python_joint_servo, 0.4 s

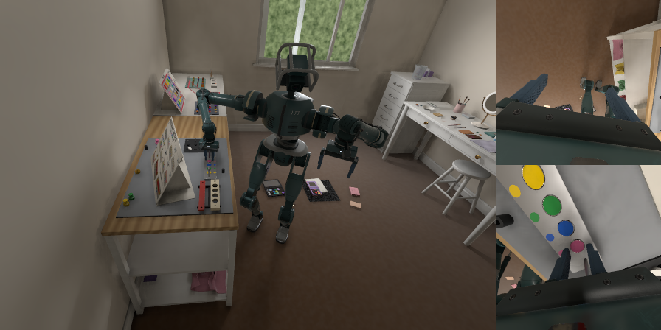R joints 69 89 -85 128 -100 79 25, 304 -369 39, -3 -2 -100, 25 -97 1, 31. L joints 109 52 -81 83 100 -115 34, 478 327 318, 0 0 -100, 0 -100 0, 110. Torso joints 329. Base. Camera 1379 285 906, -76 -28 -59, -40 92 7
right.servo_j([1.198, 1.552, -1.485, 2.233, -1.750, 1.384, 0.443])
right.gripper.move(0.031)
left.servo_j([1.908, 0.909, -1.413, 1.446, 1.739, -2.013, 0.592])
left.gripper.move(0.110)
torso.move(0.329)
base.move(0.000, 0.000, 0.000)

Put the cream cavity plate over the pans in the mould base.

right.servo_j([1.268, 1.515, -1.393, 2.133, -1.651, 1.485, 0.611])
right.gripper.move(0.058)
